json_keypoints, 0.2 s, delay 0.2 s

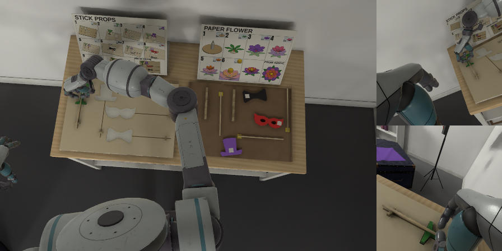R 724 268 35, -19 3 -98, 16 99 0, 0, tips 24 45 133, 27 72 136, 9 54 93. L 403 464 271, 0 0 -100, -100 0 0, 119, tips 21 14 152, 30 -130 154, 6 -130 154. Base. Camera 162 -167 1504, 23 -4 -97, -13 -99 1
{"right": {"points": [747.2, 264.1, 152.3, 722.6, 258.2, 34.6, 725.7, 278.0, 34.7], "thumb": [24.4, 45.3, 133.4], "index": [27.4, 71.5, 135.8], "middle": [8.7, 54.0, 92.9]}, "left": {"points": [402.7, 464.0, 391.4, 333.4, 464.5, 271.3, 472.4, 464.4, 271.5], "thumb": [21.4, 13.5, 151.9], "index": [29.9, -129.6, 153.6], "middle": [5.8, -130.1, 154.5]}, "base": [0.0, 0.0, 0.000]}

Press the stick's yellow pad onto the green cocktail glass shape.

{"right": {"points": [804.7, 252.1, 146.2, 780.1, 246.1, 28.4, 783.3, 265.9, 28.5], "thumb": [24.4, 50.7, 133.5], "index": [27.6, 65.1, 135.9], "middle": [8.7, 54.1, 92.3]}, "left": {"points": [403.2, 464.3, 391.0, 333.9, 464.8, 270.9, 472.9, 464.6, 271.1]}}
